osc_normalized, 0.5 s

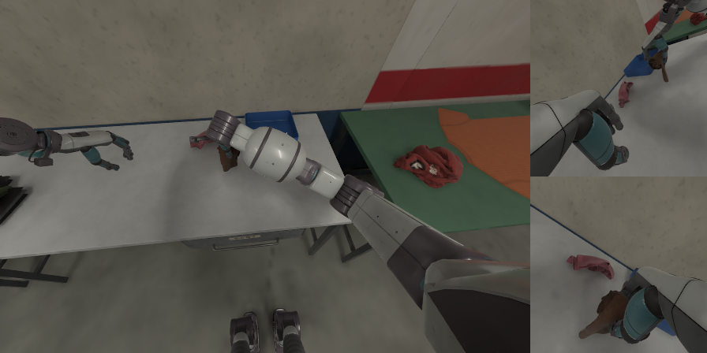R 704 89 931, 4 0 -100, 100 -3 4, 27, tips 21 34 154, 30 81 154, 5 82 155. L 637 484 985, 8 -6 -100, -81 58 -10, 34, tips 22 -31 153, 30 -85 154, 6 -86 154. Base. Head -6 54. Camera 156 -7 1486, 58 -6 -81, -10 -100 0

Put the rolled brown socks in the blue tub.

[0.076, -0.117, 0.173, 0.000, -0.017, 0.026, 0.57, 0.004, 0.000, -0.006, 0.000, 0.000, 0.000, 0.006, 0.005, 0.002, 0.000, 0.000, 0.000, 0.000, 0.000, 0.000, 0.42, 0.000, 0.000, 0.000, 0.000, 0.000, 0.000, 0.000, 0.000, 0.000, 0.000, 0.000, 0.000, 0.000, 0.000]
